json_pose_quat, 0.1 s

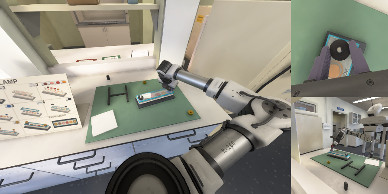R 775 -140 84, 41 -31 -86, -60 -80 1, 33. Base. Head 3 46. Camera 251 4 518, 70 3 -71, 5 -100 0
{"arm": {"position": [0.775, -0.140, 0.084], "rotation": [0.086, 0.915, -0.302, 0.252], "gripper": 0.033}, "base": [0.000, 0.000, 0.000], "head": [0.047, 0.795]}

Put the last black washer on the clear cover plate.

{"arm": {"position": [0.775, -0.140, 0.078], "gripper": 0.024}, "head": [0.050, 0.795]}
